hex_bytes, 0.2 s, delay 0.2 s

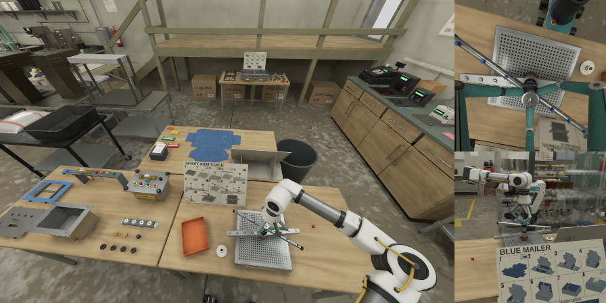R 190 825 297, 0 100 0, -92 0 38, 29, tips 0 -20 168, 18 10 168, -20 10 168. Base. Camera 982, 0 68 73, 100 0 0

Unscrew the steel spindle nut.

8008027F68198052E6EE58008127F27E17FC7EE8217EB7F3800800800
